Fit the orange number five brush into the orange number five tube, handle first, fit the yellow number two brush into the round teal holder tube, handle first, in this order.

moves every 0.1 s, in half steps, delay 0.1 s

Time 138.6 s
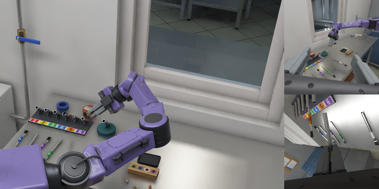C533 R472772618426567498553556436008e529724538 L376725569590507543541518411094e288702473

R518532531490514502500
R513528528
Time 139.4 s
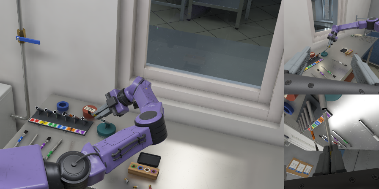C533 R476778625425566502542550424008e525725542 L376725569590507543541518411094e288702473

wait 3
R502504502
R503508506
R504512509
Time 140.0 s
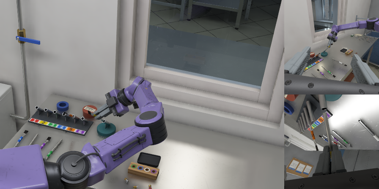C533 R476778625425566502542550424008e525725542 L376725569590507543541518411094e288702473

R504512511
R507516515
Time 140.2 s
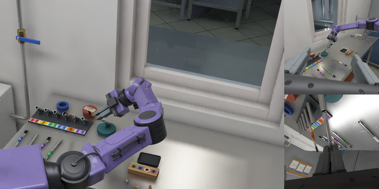C533 R477779626425566502542550424008e525725543 L376725569590507543541518411094e288702473

R510522519
R513528526
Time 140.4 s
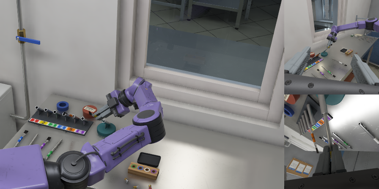C533 R477780627425566502542550424008e524725544 L376725569590507543541518411094e288702473

R514534530
R515538534
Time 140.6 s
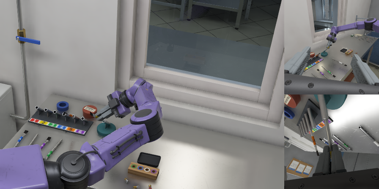C533 R478782629425566502542550425008e522726546 L376725569590507543541518411094e288702473

R515538534
R513530528
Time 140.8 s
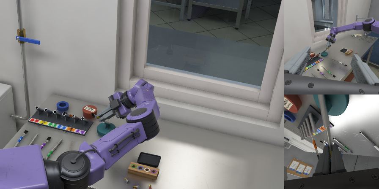C533 R479785631425566502542550424008e518727549 L376725569590507543541518411094e288702473

R510522521
R506512511
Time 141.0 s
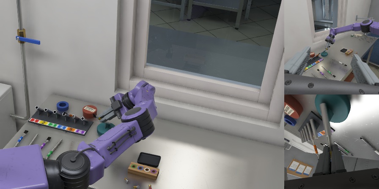C533 R481788634425566502542550424008e515729553 L376725569590507543541518411094e288702473

hold
R500502502
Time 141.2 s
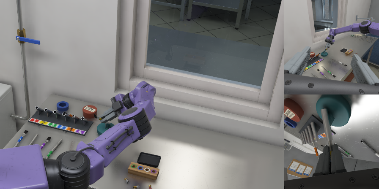C533 R481790635425566502542550424008e513731554 L376725569590507543541518411094e288702473

hold
hold
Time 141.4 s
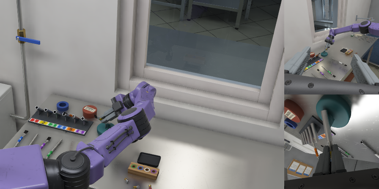C533 R481790635425566502542550424008e512731554 L376725569590507543541518411094e288702473

hold
R500500500500500500524
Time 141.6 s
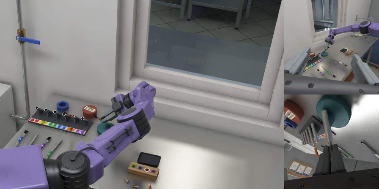C533 R481790636425566502542550424008e512731554 L376725569590507543541518411094e288702473

hold
hold
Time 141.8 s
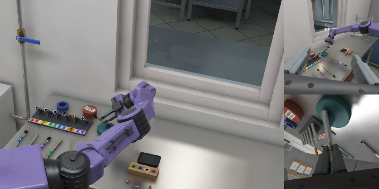C533 R481790636425566502542550424025e512731554 L376725569590507543541518411094e288702473

hold
R503492495501502496503
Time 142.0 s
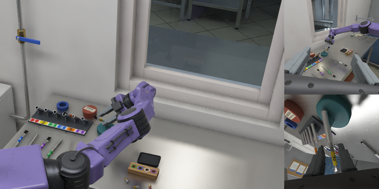C533 R481790636425566502542550424032e512731554 L376725569590507543541518411094e288702473

R508480490502504491500
R517462481505506481506
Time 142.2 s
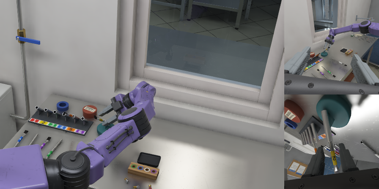C533 R481789635426567503542550424035e513731554 L376725570590507543541518411094e288702473

R525444471505508473500
R527432462507510464509
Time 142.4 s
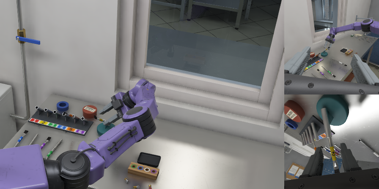C533 R483786634430571505544548424041e516728551 L376725570590507543541518411094e288702473

R527434460509512460500
R523444459510512457510
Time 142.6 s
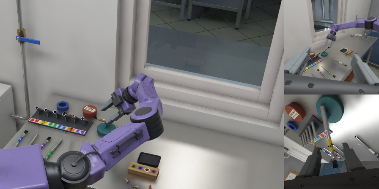C533 R486780631438578508546545424050e522723545 L376725569590507543541518411094e288702473

R521454461510512455500
R519464462510512455510
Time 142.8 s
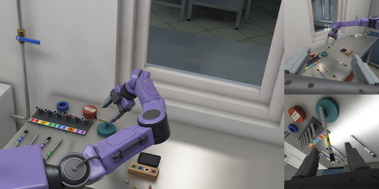C533 R487776627448584513549542423060e527721539 L376725569590507543541518411094e288702473

R518470464510512455500
R518472464510512455511
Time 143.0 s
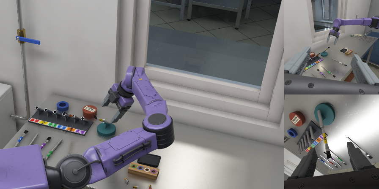C533 R489773624460590518551538423070e531721534 L376725569590507543541518411094e288702473

R518474464510512455500
R516474464508512456509
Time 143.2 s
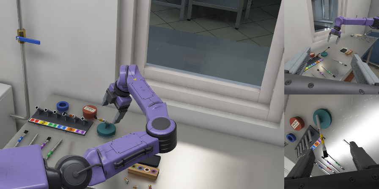C533 R490770621472594522553534422081e533722530 L376725569590507543541518411094e288702473

R516476466508512456500
R515478471507512462504
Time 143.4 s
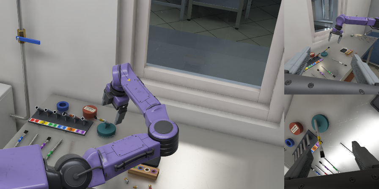C533 R492768618485596525554529421090e534723528 L376725569590507543541518411094e288702473

R512482477507510470500
R509488484505506481500
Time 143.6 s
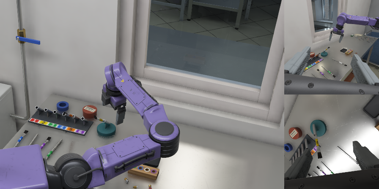C533 R493766615497596528554525420094e535723527 L376725569590507543541518411094e288702473

R504494491502504489500
hold
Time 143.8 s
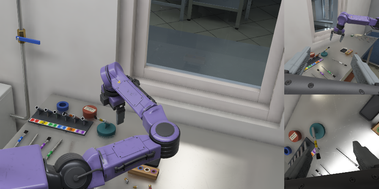C533 R493765614502596529554524419094e535724527 L376725569590507543541518411094e288702473

hold
hold
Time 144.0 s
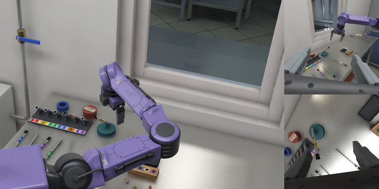C533 R494765614503595530554523419094e535724527 L376725569590507543541518411094e288702473

hold
hold
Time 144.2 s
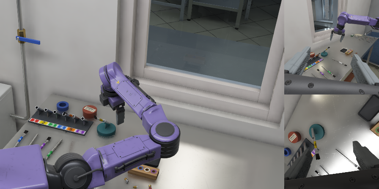C533 R493765614504596529554523419094e535723527 L376725569590507543541518411094e288702473

hold
hold
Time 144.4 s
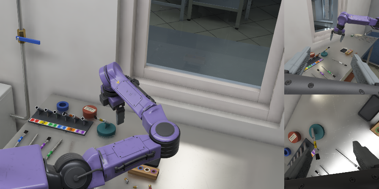C533 R493765614504596529554523419094e535723527 L376725569590507543541518411094e288702473

hold
hold
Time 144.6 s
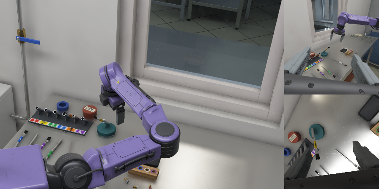C533 R494765614503596529554523419094e535723527 L376725569590507543541518411094e288702473

hold
hold
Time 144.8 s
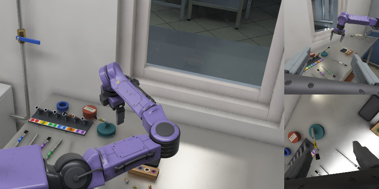C533 R494765614504596529554523419094e535723527 L376725569590507543541518411094e288702473

done
